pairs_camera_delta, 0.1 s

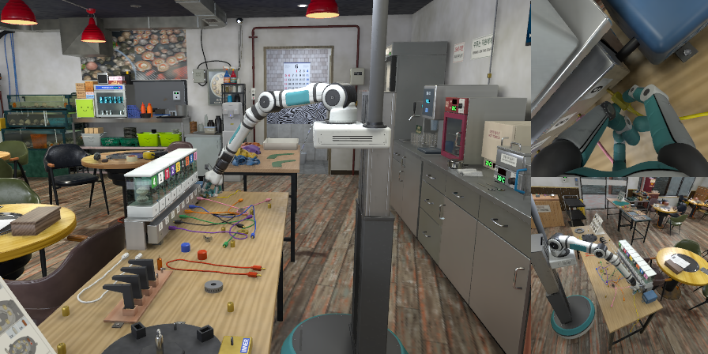R -328 94 2222, -50 82 29, 84 54 -8, 39, tips 0 28 100, 14 1 144, 16 22 108, -16 22 109, -12 7 141. Base. Camera 1418, -1 -98 -21

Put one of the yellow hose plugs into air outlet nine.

position x=-3 y=-1 z=+0 rotation rx=+0.1 ry=-0.1 rz=+0.2 grip=-1 thumb thumb_x=+0 thumb_y=+0 thumb_z=+0 index index_x=-16 index_y=-1 index_z=-9 middle middle_x=+0 middle_y=+0 middle_z=+0 ring ring_x=+0 ring_y=+0 ring_z=+0 little little_x=+12 little_y=-6 little_z=-6 | base forward=+0 left=+0 turn_left=+0.0
